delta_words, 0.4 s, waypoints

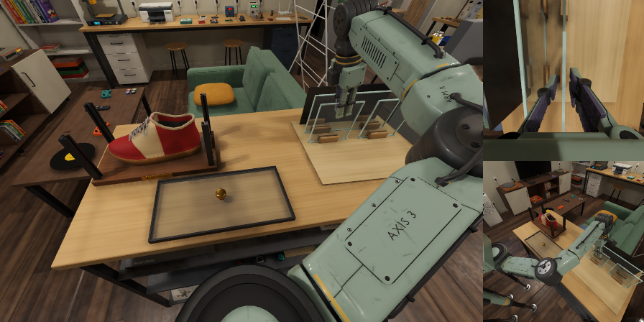R 314 327 533, 26 97 3, 13 0 -99, 21. Base. Head 6 47. Camera 467, 0 73 69, 100 0 0

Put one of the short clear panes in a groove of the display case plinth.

R down 34 tipaway 0 close 6 B500500500
